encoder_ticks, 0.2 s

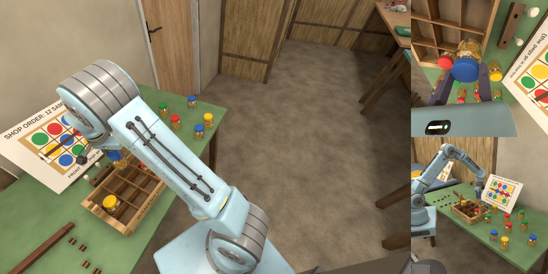R joints -29 40 -11 94 -5 55 38, 569 208 178, 0 0 -100, 61 79 0, 46. Torso joints 526. Base. Camera 5 140 752, 55 -38 -75, -57 -82 0
1714,2504,1926,3117,1989,2670,2477,46,526,0,0,2048

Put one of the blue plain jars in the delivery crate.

1719,2516,1930,3118,1997,2656,2474,38,526,0,0,2048
